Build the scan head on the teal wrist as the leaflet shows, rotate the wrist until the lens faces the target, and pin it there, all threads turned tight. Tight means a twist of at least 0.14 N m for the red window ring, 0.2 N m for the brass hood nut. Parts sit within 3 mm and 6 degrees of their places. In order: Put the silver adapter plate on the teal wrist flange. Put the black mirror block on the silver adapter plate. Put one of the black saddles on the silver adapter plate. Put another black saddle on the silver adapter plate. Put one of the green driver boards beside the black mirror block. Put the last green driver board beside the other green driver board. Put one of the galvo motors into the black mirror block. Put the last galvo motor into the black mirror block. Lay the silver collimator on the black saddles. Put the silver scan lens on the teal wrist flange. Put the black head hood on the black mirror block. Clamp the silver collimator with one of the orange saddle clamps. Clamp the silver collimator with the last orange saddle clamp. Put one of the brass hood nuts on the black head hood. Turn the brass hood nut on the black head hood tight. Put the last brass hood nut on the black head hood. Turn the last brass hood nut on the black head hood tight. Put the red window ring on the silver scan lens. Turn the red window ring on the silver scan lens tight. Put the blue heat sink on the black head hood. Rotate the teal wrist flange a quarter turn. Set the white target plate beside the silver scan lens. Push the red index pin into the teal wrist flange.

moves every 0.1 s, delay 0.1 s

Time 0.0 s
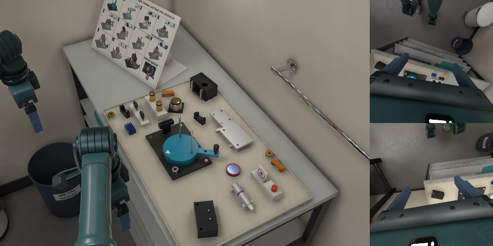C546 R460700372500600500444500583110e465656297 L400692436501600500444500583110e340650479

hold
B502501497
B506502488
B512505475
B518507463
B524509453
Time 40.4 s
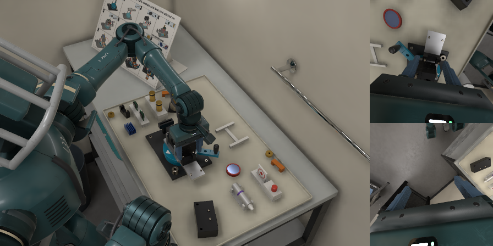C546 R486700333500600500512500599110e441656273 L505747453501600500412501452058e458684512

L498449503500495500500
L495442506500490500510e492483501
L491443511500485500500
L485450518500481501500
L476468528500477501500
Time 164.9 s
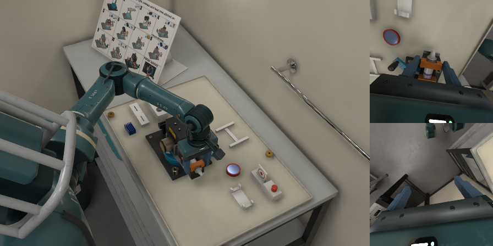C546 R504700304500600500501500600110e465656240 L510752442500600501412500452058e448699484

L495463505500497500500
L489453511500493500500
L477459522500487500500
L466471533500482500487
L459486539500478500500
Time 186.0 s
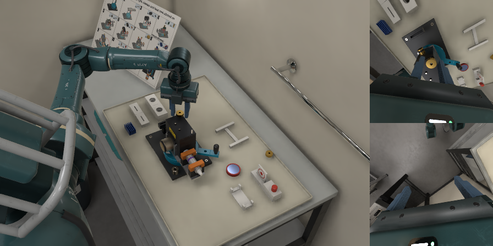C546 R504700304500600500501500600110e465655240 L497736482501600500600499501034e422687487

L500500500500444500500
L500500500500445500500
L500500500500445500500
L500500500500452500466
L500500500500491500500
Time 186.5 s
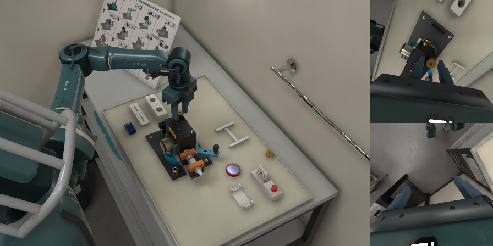C546 R504700304500600500501500600110e465655240 L497736482501600500550499587034e422686487

L500500500500533500500
L500500500500552500500e501504501
L500500500500556500500
L500500500500556500500
L500500500500555500500
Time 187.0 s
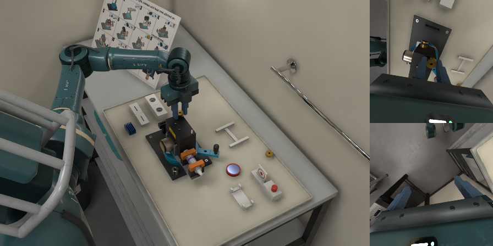C546 R504700304500600500501500600110e465655240 L497736482501600500593499536024e422687487

L500500500500556500500
L500500500500556500500
L500500500500556500500
L500500500500555500500
L500500500500555500500
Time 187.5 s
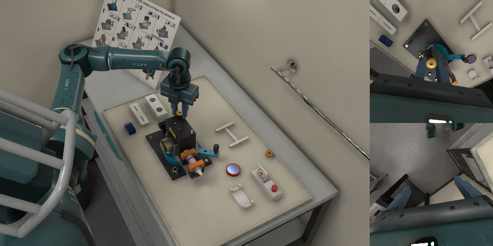C546 R504700304500600500501500600110e465655240 L497737482501600500578499437024e422687487

L501500500500556500500
L501500500500556500500
L501500500500556500500e501504501
L501500500500555500500
L501500500500555500500
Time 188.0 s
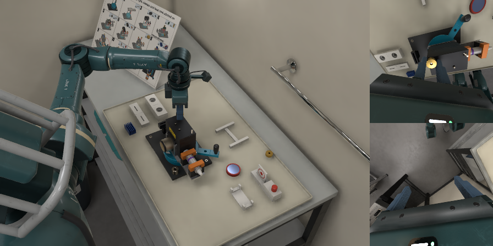C546 R504700304500600500501500600110e465655240 L497737482501600500484500401024e422687487

L501500500500556500500
L501500500500556500500
L500500500500556500500
L500500500500556500500
L500500500500555500500
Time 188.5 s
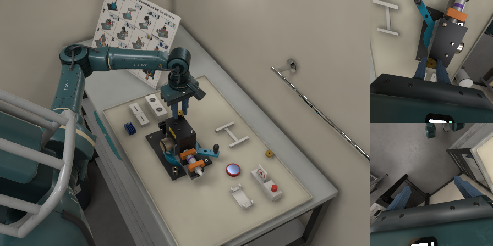C546 R504700304500600500501500600110e465655240 L497737482501600500406501465024e422687487

L500500499500555500500
L500500499500556500500
L500500499500556500500
L500500500500556500500e501504501
L500500500500556501500
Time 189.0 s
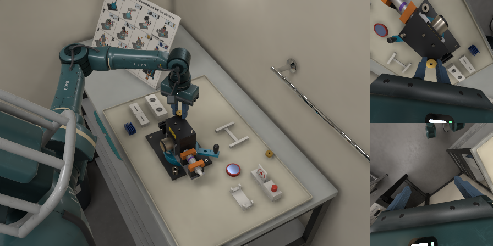C546 R504700304500600500501500600110e465655240 L497737482501600500417501556024e422686487

L500500500500555501500
L500500500500551501500
L500500500500532500500
L500500500500512500500
hold
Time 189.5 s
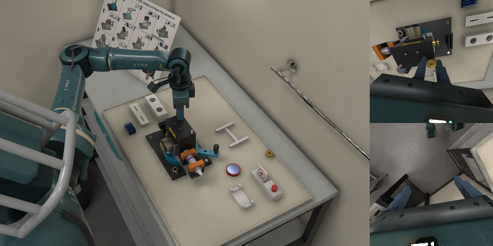C546 R504700304500600500501500600110e465655240 L497737482501600500494500600024e422687487

hold
L500500500500476500510
L500500500500453500500
L500500500500445500500
L500500500500444500500
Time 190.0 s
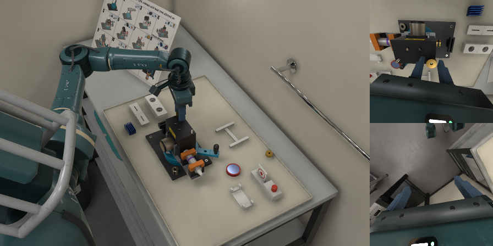C546 R504700304500600500501500600110e465655240 L497737482501600500452500588034e422687487

L500500500500444500500
L500500500500445500500
L500500500500445500500
L500500500500444500500e499503501
L500500500500444500500
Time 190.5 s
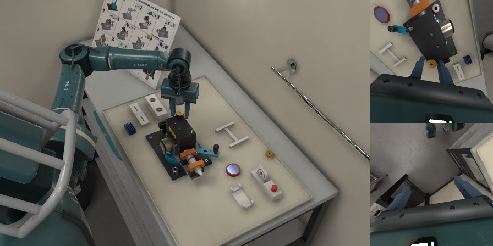C546 R504700304500600500501500600110e465655240 L497737482500600500400500501034e422687487

L500500500500445500500
L500500500500445500500
L500500500501444500500
L500500500501444500500
L500500500500445500500
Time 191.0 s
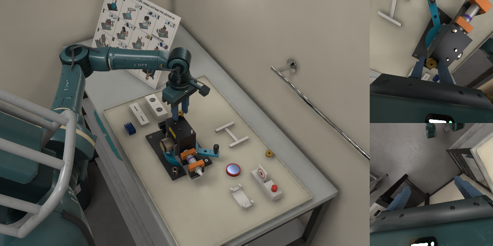C546 R504700304500600500501500600110e465655240 L497737482500600500450500413034e422687487

L500500500500445499500
L500500500500444500500
L500500500500444500500
L500500500500445500500e500503501
L500500500500445500500
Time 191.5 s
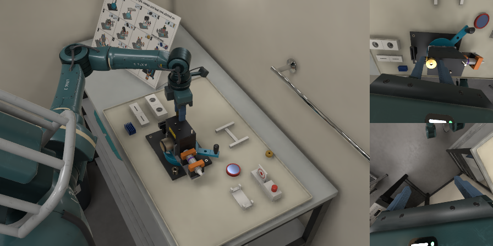C546 R504700304500600500501500600110e465655240 L497737482501600500550500414034e422687487

L500500500500444500500
L500500500500444500500
L500500500500445500500
L500500500500445500500
L500500500500444500500
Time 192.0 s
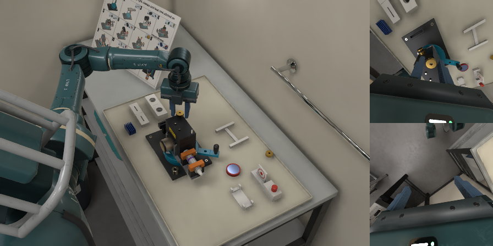C546 R504700304500600500501500600110e465655240 L497737482501600500600499501034e422687487

L500500500500444500500
L500500500500445500500
L500500500500445500500e501504501
L500500500500452500466
L500500500500491500500
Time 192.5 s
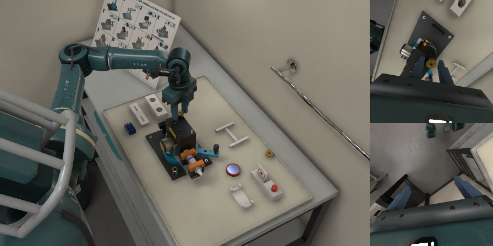C546 R504700304500600500501500600110e465655240 L497737482501600500550499587034e422687487

L500500500500533501500
L500500500500552501500
L500500500500555500500
L500500500500555500500
L500500500500556500500
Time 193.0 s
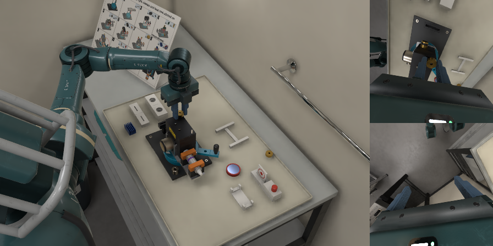C546 R504700304500600500501500600110e465655240 L497737482501600500593499537024e422687487

L500500500500556500500
L500500500500556500500
L500500500500556500500
L500500500500555500500
L500500500500555500500
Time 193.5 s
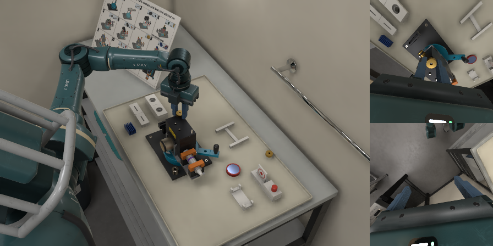C546 R504700304500600500501500600110e465655240 L497737482501600500578500437024e422686487

L501500500500556501500e501503501
L501500500500556501500
L501500500500556500500
L501500500500556500500
L501500500500555500500
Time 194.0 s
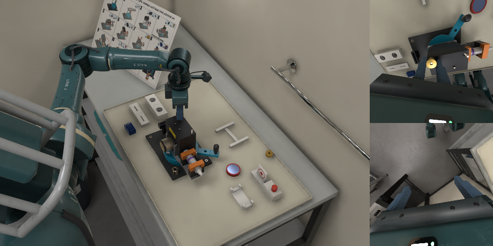C546 R504700304500600500501500600110e465655240 L497737482500600500484500401024e422687487

L501500500499555500500
L501500500499556500500
L500500500500556500500e500504501
L500500500500556500500
L500500500500556500500
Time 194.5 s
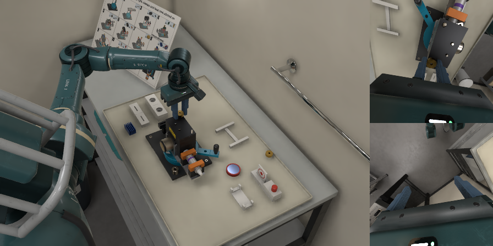C546 R504700304499600500502500600110e465655240 L497737482500600500406501465024e422688487

L500500500500555500500
L500500500499555500500
L500500500499556500500
L500500500500556500500
L500500500500555500500
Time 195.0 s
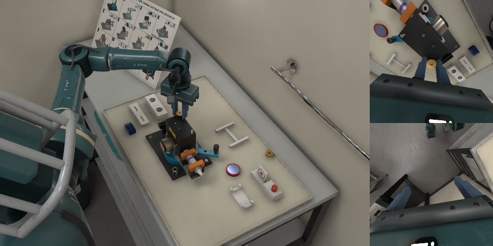C546 R504700304500600500501500600110e465655240 L497737482501600500424501565024e422687487

L500500500500555500500
L500500500500552500500
L500500500500533500500
hold
hold
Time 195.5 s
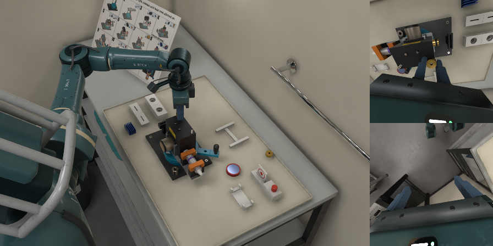C546 R504700304500600500501500600110e465655240 L497737482501600500494500600024e422687487

L500500500500500500500
L500500500500496500510
L500500500500477500500
L500500500500456500500
L500500500500446500500e500503501
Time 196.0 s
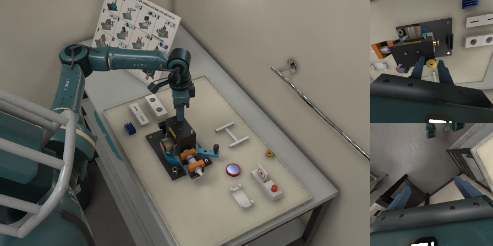C546 R504700304500600500501500600110e465655240 L497737482501600500480500598034e422687487

L500500500500444500500
L500499500500444500500
L499500500500445500500
L500500500500445500500
L500500500500445500500
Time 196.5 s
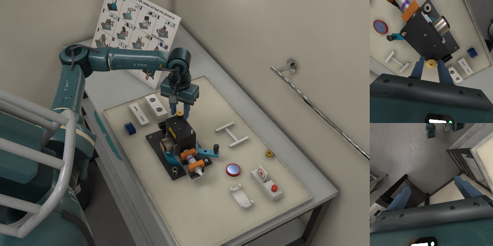C546 R504700304500600500501500600110e465655240 L497737482501600500402501522034e422687487

L500500500500444500500
L500500500500444500500
L500500500500445500500
L500500500500445500500e500503501
L500500500501444500500
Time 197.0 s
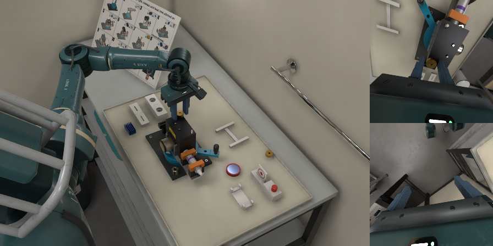C546 R504700304500600500501500600110e465655240 L497737482500600500432500426034e422687487

L501500500501444500500
L500501500500444500500
L500500500500445500500
L500499500500445500500
L500500500500445500500
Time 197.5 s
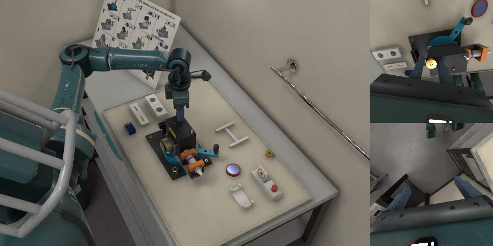C546 R504700304500600500501500600110e465655240 L497737482500600500531500405034e422687487

L500500500500444500500
L500500500500444500500
L500500500501445500500
L500500500501445500500e500503501
L500500500500444500500
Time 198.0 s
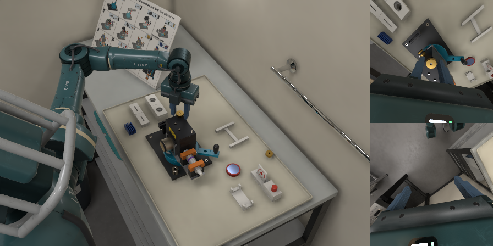C546 R504700304500600500501500600110e465655240 L497737482500600500598500480034e422687487

L500500500500444500500
L500500500500445500500
L500500500500445500500
L500500500500444500500
L500500500500452500466
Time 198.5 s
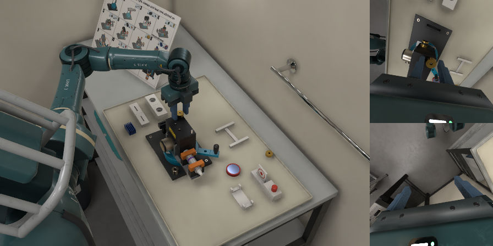C546 R504700304500600500501500600110e465655240 L497737482500600500566500575034e422687487

L500500500500492500500
L500500500500533500500
L500500500500552500500
L500500500500556500500e500504501
L500500500500557500500
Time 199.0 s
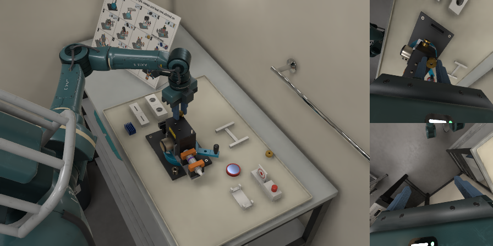C546 R504700304500600500501500600110e465655240 L497737482500600500583500555024e422687487

L500500500500556500500
L500500500500556500500
L500500500500556500500
L500500500500556500500
L500500500500556500500
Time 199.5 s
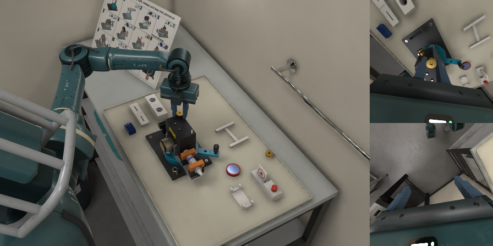C546 R504700304500600500501500600110e465655240 L497737482501600500589499454024e422687487

L500500500500556500500
L500500500500556500500
L500500500500557500500
L500500500500557501500
L500500500500556501500
